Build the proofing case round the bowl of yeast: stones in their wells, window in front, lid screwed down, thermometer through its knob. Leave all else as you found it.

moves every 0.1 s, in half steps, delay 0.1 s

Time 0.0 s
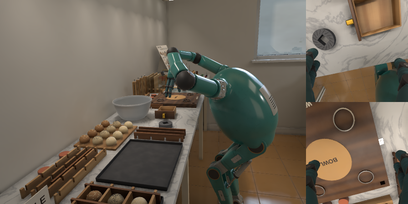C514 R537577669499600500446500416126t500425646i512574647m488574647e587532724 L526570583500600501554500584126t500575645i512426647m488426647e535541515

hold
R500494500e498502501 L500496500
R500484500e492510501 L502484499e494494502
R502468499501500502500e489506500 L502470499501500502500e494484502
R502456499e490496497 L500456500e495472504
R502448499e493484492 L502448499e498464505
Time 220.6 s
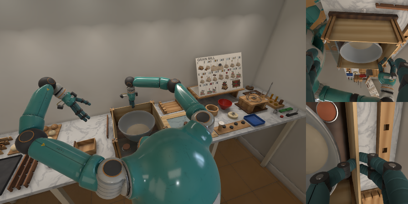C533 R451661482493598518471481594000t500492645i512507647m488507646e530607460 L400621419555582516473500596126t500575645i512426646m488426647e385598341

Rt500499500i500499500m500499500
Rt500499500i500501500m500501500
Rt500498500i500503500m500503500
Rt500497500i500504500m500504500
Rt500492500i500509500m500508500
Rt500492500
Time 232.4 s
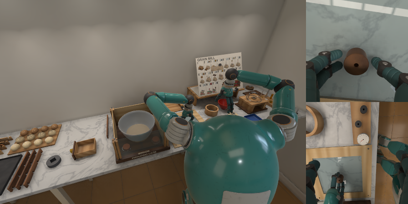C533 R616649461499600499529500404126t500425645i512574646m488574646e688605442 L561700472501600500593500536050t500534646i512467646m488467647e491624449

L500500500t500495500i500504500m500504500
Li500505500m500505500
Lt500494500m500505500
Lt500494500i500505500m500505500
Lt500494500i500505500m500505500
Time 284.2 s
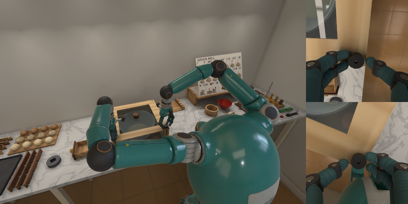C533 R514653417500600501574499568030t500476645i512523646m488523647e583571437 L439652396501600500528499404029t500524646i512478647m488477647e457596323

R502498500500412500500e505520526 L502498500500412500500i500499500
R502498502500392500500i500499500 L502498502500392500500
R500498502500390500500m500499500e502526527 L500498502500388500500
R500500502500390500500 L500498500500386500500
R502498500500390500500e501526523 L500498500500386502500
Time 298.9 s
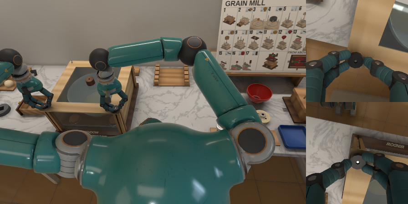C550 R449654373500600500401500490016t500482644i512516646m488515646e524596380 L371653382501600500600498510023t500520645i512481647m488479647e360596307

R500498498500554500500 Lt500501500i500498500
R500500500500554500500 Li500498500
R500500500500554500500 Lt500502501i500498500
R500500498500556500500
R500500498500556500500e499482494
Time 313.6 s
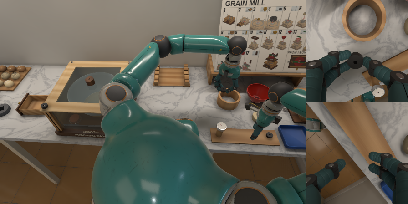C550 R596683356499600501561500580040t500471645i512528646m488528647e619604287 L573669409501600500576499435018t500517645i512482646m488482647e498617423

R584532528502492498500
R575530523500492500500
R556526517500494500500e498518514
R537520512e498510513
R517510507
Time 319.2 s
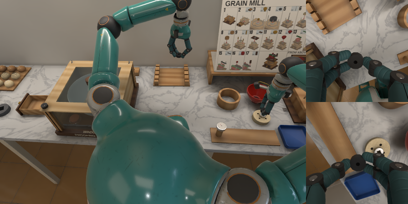C550 R605673381499600501544499590018t500482645i512517647m488517647e614603306 L517635435501600500583500444018t500517645i512482646m488482646e445597428

B490529570
B489531575
B488532578
B488532579
B488532579
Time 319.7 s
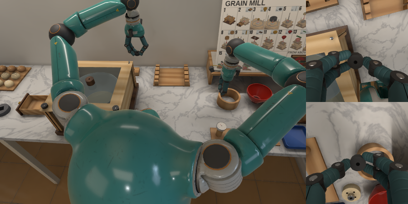C550 R566673414499600501519500598018t500482645i512517647m488517647e594603344 L466635442501600500595499467018t500517645i512482646m488482646e398597416

B489531576
B489529572
B490527566
B491524559
B493521551
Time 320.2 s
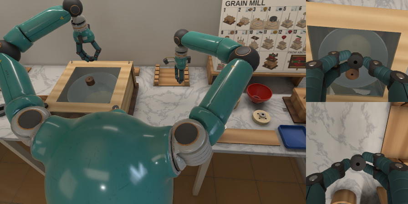C550 R516673435499600500491500600018t500482645i512517647m488517647e563603375 L413635435501600501600499495018t500517645i512482646m488482646e355597391

B495517542
B496513531
B498508519
B499503508
hold
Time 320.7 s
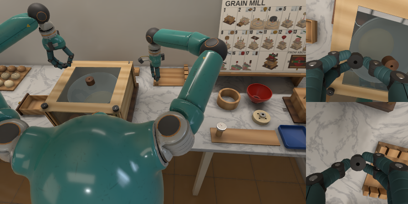C550 R489673440499600500477499597018t500482645i512517647m488517647e544603388 L387635425501600501600499509018t500517645i512482646m488482646e336597374

hold
hold
hold
R498490500500488500500 L497502505500490500500
R500482500500476500500 L497502509500476500500
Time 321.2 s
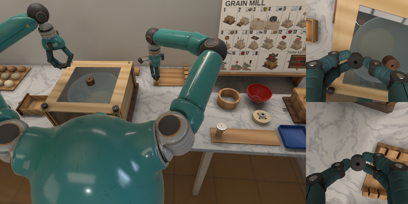C550 R490673440499600500477499597018t500482645i512517647m488517647e544603388 L388635425500600501600499509018t500517645i512482646m488482646e336597374

R500470500500460500500 L497502515500460500500
R500462500500446500500 L493504519500448500500
R496454503500436500500 L492506522500440500500
R494452501500432500500 L490506524500436500500
R490454502500428500500e490482500 L490506526500432500500
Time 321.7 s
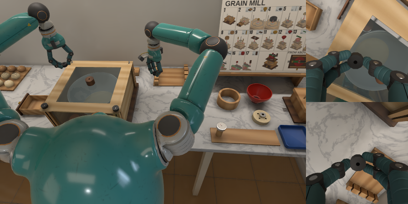C550 R489665440499600500440499580018t500482645i512517647m488517647e544602388 L386635429500600501589499546018t500517645i512482646m488482646e337597375

R490456504500428500500e486482502 L490506526500430500500
R487460504500428500500e483488505 L490506526500430500500
R483464505500428500500e481494507 L490508526500430500500
R479470506500428500500e477496510 L490506526500430500500
R473476509500428500500e472498513 L490508526500430502500
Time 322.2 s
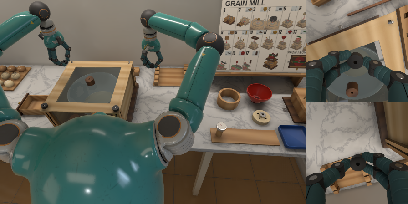C550 R486653441499600500403499526018t500482645i512517647m488517647e540598388 L383637436501600500543500590018t500517645i512482646m488482646e340596377

R467480510500426500500e468498516 L490506526500430502500
R461486511500426500500e462500517 L490504526502430500500
R457492512500428500500 L490508526500428500500
R456488514502428500500 L490504526500428500500
R458494514500428500500 L490508526500430500500
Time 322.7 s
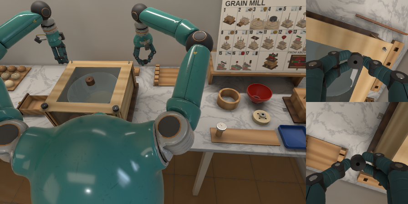C550 R477648444500600499408499460018t500482645i512517647m488517647e531598392 L381639443500600500478500598018t500517645i512482646m488482646e344596380

R458496514500428502500 L490508526500430500500
R458494514500428502500e455500510 L490506526502430500500
R456492514502426500500e453498508 L492506526502430502500
R456490514502428500500e451500509 L490506526500430502500
R457496512500428500500e451504509 L490508526500428500500
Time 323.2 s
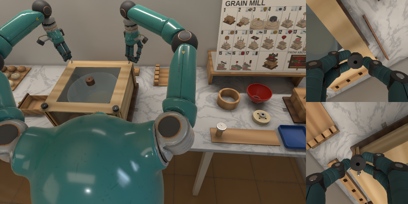C550 R465646447500600500454500411018t500482645i512517647m488517647e519599396 L378640451500600500423500564018t500517645i512482646m488482646e348597383

R458492514500426502500e450502507 L491506528500428500500
R460494513500428502500e452502504 L492504526500430500500
R465502510500434500500 L492508524500430500500
R471502509502442500500 L490506524502430500500
R481504505502456502500 L490506524502430502500
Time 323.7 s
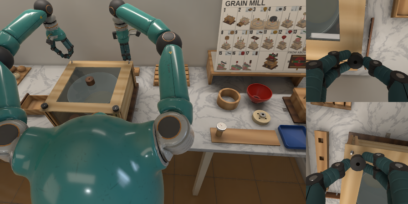C550 R454646450500600499517499402018t500482645i512517647m488517647e505600397 L376643457501600499400501503018t500517645i512482646m488482646e355598387

R490508502500470502500 L494510523500430502500
R498508500500484500500 L495512519500436500500
L495512515500444500500
L495510509502458500500
L499508504502472500500
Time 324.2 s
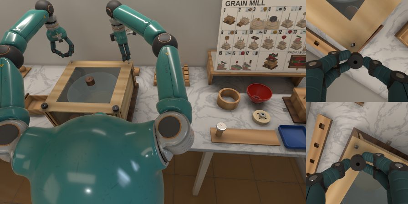C550 R451647451500600500541500409018t500482645i512517647m488517647e503602398 L374645463501600500416500445018t500517645i512482646m488482646e361600390

L498504500500486500500
L500502500
hold
L500500500500500500500
L502500500
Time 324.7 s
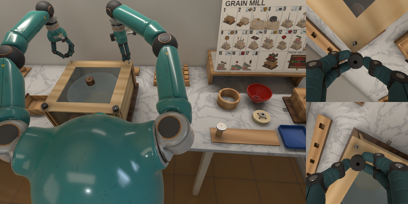C550 R451647451500600500541500409018t500482645i512517647m488517647e503602398 L374646464501600500424500435018t500517645i512482646m488482646e362601391

L509502494
L516504489
L520506486
L520508486e488492492
L512512490
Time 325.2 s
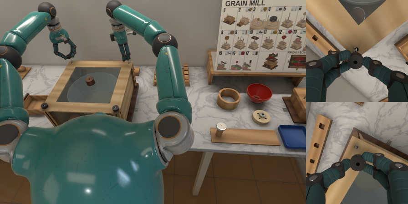C550 R451647451500600500541500409018t500482645i512517647m488517647e503602398 L377647461501600500424500435018t500517645i512482646m488482646e359600390

L505514495
hold
L500504500
hold
hold
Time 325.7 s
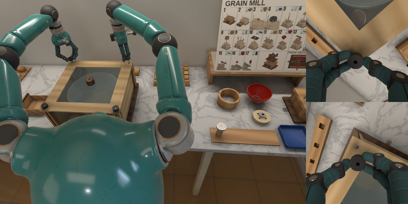C550 R451647451500600500541500409018t500482645i512517647m488517647e503602397 L378650460501600500424500435018t500517645i512482646m488482646e358600389

hold
L500502500
L500504502
L498508502
L498508502
Ri500487495 L498508500
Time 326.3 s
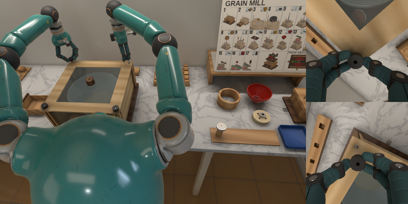C550 R451647451500600500541500409018t500482645i512517647m488517647e503602397 L378651461501600500424500435018t500517645i512482646m488482646e358601389

L500508500
L500508500
L500508500
L500510500
L500510500
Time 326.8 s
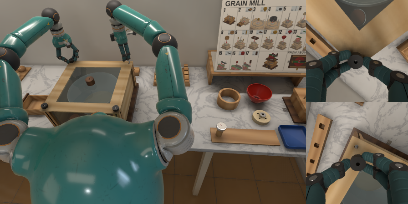C550 R451647451500600500541500409018t500482645i512516647m488517647e503602397 L378653461501600500424500435018t500517645i512482646m488483646e357602389

L500500500
hold
hold
hold
hold
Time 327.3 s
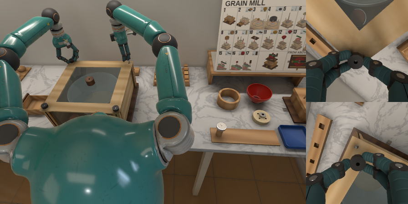C550 R451647451500600500541500409018t500482645i512516647m488517647e503602397 L378653461501600500424501435018t500517645i512482646m488483646e357602389

hold
R502500502 L502500502
R509502505
R518504509
R520508511
R518512509
R511514506
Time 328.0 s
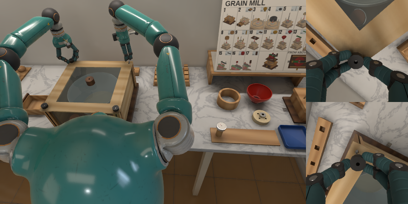C550 R454647452500600500541500409018t500482645i512516647m488517647e504602398 L378653461501600500424500435018t500518645i512483646m488483646e357602389

R505514503
hold
hold
hold
hold
hold
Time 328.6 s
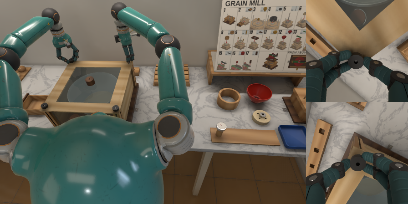C550 R456650453500600500541500409018t500482645i512516647m488517647e505604398 L378653461501600500424500435018t500518645i512483646m488483646e357602389

R502502502
R500506502
R498508500
R496508499
R498508498
R500508500
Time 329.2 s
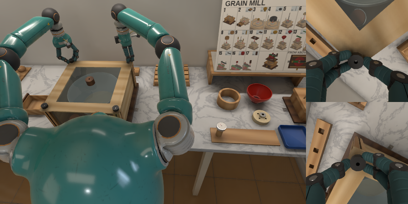C550 R455651453500600500541500409018t500482645i512516647m488517647e505604398 L378653461501600500424500435018t500518645i512483646m488483646e357602389

R502510502
R502514502
R502510502
R500510500
R500508500
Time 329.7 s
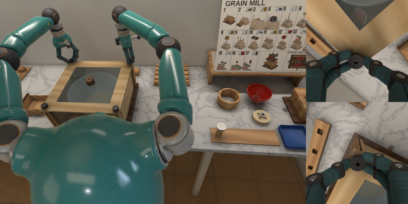C550 R455654453500600500541500409018t500482645i512516647m488517646e506606398 L378653461501600500424500435018t500518645i512483646m488483646e357602389

R500500500
hold
hold
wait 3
R500500502500544500500 L500500500500544500500
R500500502500590500500 L500500502500590500500
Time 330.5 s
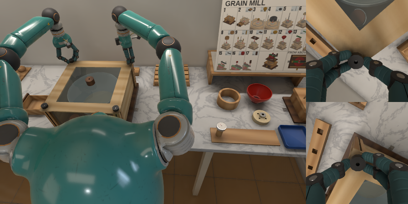C550 R455654453500600500538500407018t500482645i512516647m488517646e506606398 L378653461501600500422500437018t500518645i512483646m488483646e357602389

R502502500500610500500 L500500502500608500500
R502502500500612500500e502494500 L500500502500610500500
R500500500500612498500 L500500502500610500500
R500500500500610498500 L502500500500608500500
R500500500500610500500e500494498 L502500500500608500500
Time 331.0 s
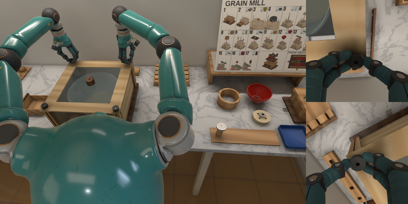C550 R456654453500600500442500419018t500482645i512516647m488517646e506605398 L378653461500600500405500531018t500518645i512483646m488483646e357603389

R500500500500610500500 L502500500498610500500
R500500500500610500500 L502500500498610500500
R500502500498610500500e500494500 L502500500500610500500
R500500500500612500500 L502500500500610500500
R500500500500612498500 L502500500500610500500
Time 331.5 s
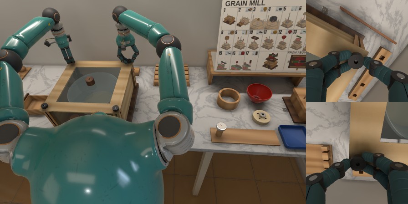C550 R456654453500600499400500507018t500482645i512516647m488517646e506604398 L378653461500600500475500597018t500518645i512483646m488483646e357604390

R500500500500612498500 L502500500498610500500
R500500500500610498500e500492498 L500500500498610500500
R500500500500610500500 L500500500500610500500
R500500500500612500500 L500500498500608500500
R500500500500612500500e500492498 L500498498500608500500
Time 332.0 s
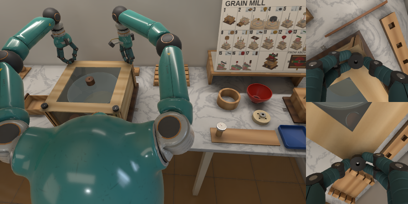C550 R456654453499600500454500589018t500482645i512516647m488517646e506602398 L379653461500600500569500572018t500518645i512483646m488483646e357605390

R500500500500610498500 L500500500500608498500
R500500500500610498500 L500500500500610498500
R500500500500612500500e498490500 L500500498500610500500
R498500500500612500500 L500500498500610502500
R498500500500610500500 L498498500500608500500
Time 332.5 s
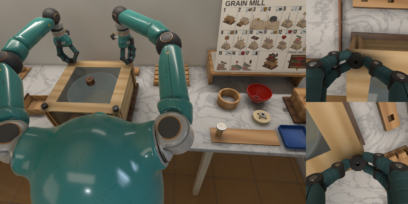C550 R455654453499600500552500585018t500482646i512516647m488517646e506600397 L379653461500600500598500480018t500518645i512482646m488483646e357606390

R498500500498610500500 L498498500498610500500
R500500502498610500500e493488497 L500500500500610500500
R500500502500610498500 L500500500500610500500
R498500500500610498500t500511496i500491497m500493498 L498498500500610500500t500491497i500506498m500507498
R500500500500612500500t500504499i500497499m500497499 L500500500500610500500t500497499i500502499m500503499
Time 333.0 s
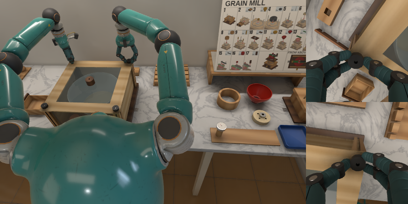C550 R455654453500600500600500500018t500482646i512516647m488517646e505598396 L378653460500600500535500406018t500518645i512482646m488483646e356607390

R500500500500604500500t500499500i500501500m500501500 L500500500500600500500t500501500i500499500m500499500
R500500500500566498500t500498500i500502500m500502500e493492497 L500500500500564500500t500502500i500498500m500498500
Rt500497500i500503500m500503500 L500500500498524500500t500503500i500497500m500496500
R500500500500504500500t500496500i500504500m500504500 Lt500503500i500496500m500496500
Rt500496500i500506500m500504500 L500500500500500500500
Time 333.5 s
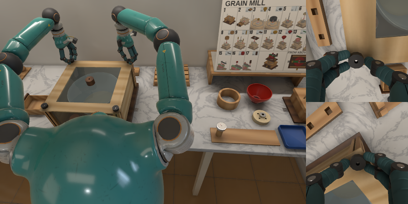C550 R455654453500600501583500444024t500479646i512519647m488520647e504596396 L378653461500600500477500403024t500521646i512480646m488480646e356607390

Ri500504500 Lt500502500i500498500m500498500
hold
R500500500500492500500 L500500500500492500500m500499500
R500498500500454500500 L500500500500454500500m500499500
R500498500500412500500 L502500500500412500500
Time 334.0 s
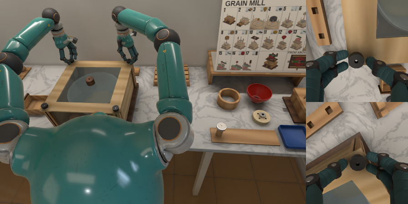C550 R455654453500600501586500449031t500475646i512524647m488523647e505597396 L378653461500600500483500401029t500524646i512477646m488477646e356607390

R500498498500390502500e505506503 L502498500500392500500
R500498498500388502500 L500498502500388500500t500501500i500499501
R500496500500388502500 L500498502500386500500
R500498500500388500500 L500498500500388500500
R500500500500388500500e500504502 L500500500500388500500
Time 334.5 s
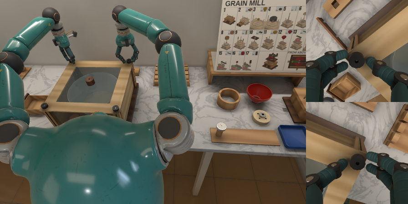C550 R455653453499600500590501544031t500475646i512524647m488523647e506599397 L379652461500600500574499432031t500524646i512476647m488477646e357607390

R500498500500386500500 L500500500500388500500e500490498
R502498500500386502500 L500500502500386502500
R502498498500388502500 L500496502502386502500
R502502500500388500500 L502502500500388500500
R500502500500388500500e498504502 L500500500500388500500
